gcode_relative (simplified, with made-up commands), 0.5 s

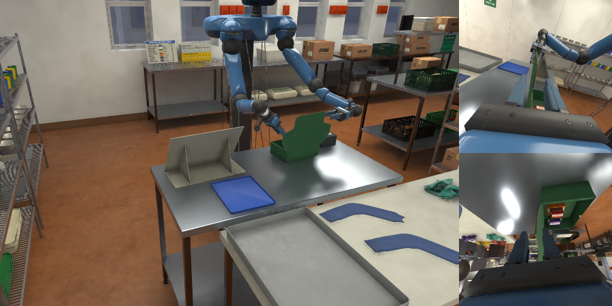R 618 -188 221, 8 66 -75, -99 1 -10, 30. L 628 157 268, -1 -100 0, -100 1 9, 36. Base. Camera 2038 -1325 927, -79 45 -42, 49 87 2

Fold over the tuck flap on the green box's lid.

T1 G91 G1 X1.1 Y20.9 Z-27.0 A0.3 B7.8 C-0.4 S29.7
T2 G91 G1 X3.2 Y-42.9 Z1.4 A0.2 B-0.4 C-0.5 S36.3
